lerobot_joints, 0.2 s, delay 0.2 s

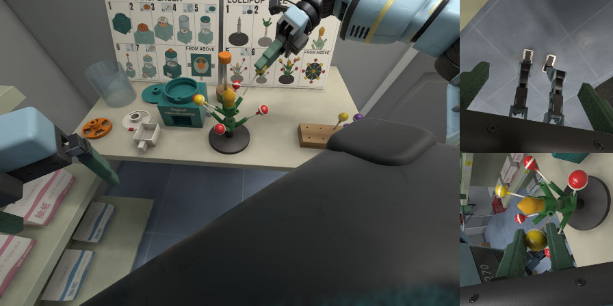R joints 128 71 -100 85 149 -82 -15, 492 -337 213, -4 82 -57, 42 -50 -76, 25. L joints 146 33 -97 122 -63 85 -94, 363 104 221, 0 0 -100, 0 -100 0, 110. Torso joints 420. Base. Camera 168 -39 456, 48 -31 -82, -54 -84 0
{"right_j1.pos": 127.7, "right_j2.pos": 70.6, "right_j3.pos": -99.8, "right_j4.pos": 85.4, "right_j5.pos": 148.6, "right_j6.pos": -81.7, "right_j7.pos": -15.1, "right_grip.pos": 23, "left_j1.pos": 146.4, "left_j2.pos": 33.0, "left_j3.pos": -97.4, "left_j4.pos": 121.8, "left_j5.pos": -62.7, "left_j6.pos": 85.1, "left_j7.pos": -94.0, "left_grip.pos": 100, "t1.pos": 419.7, "forward.pos": 0.0, "left.pos": 0.0, "turn_left.pos": 0.0}

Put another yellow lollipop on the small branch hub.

{"right_j1.pos": 124.7, "right_j2.pos": 70.2, "right_j3.pos": -100.0, "right_j4.pos": 88.1, "right_j5.pos": 148.4, "right_j6.pos": -77.5, "right_j7.pos": -15.6, "right_grip.pos": 18, "left_j1.pos": 146.4, "left_j2.pos": 33.1, "left_j3.pos": -97.4, "left_j4.pos": 121.9, "left_j5.pos": -62.7, "left_j6.pos": 85.1, "left_j7.pos": -94.0, "left_grip.pos": 100, "t1.pos": 419.7, "forward.pos": 0.1, "left.pos": -0.1, "turn_left.pos": 0.0}
